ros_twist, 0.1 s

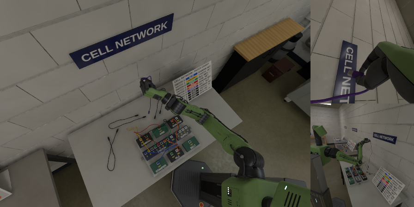R 618 -466 1467, 56 -83 3, 76 52 39, 3, tips 16 35 123, 16 60 125, 7 45 62, -10 44 56. Base. Camera 503 -42 2116, 5 -42 -91, -99 -17 2

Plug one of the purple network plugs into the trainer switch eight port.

twist: {linear: {x: 0.021, y: -0.038, z: -0.055}, angular: {x: 0.06, y: 0.07, z: -0.05}}
gripper: {position: 0.000}
thumb: {thumb_x: 0.000, thumb_y: 0.000, thumb_z: 0.000}
index: {index_x: 0.000, index_y: 0.000, index_z: 0.000}
middle: {middle_x: 0.000, middle_y: 0.000, middle_z: 0.000}
ring: {ring_x: 0.000, ring_y: 0.000, ring_z: 0.000}
cmd_vel: {linear: {x: 0.000, y: 0.000}, angular: {z: 0.00}}
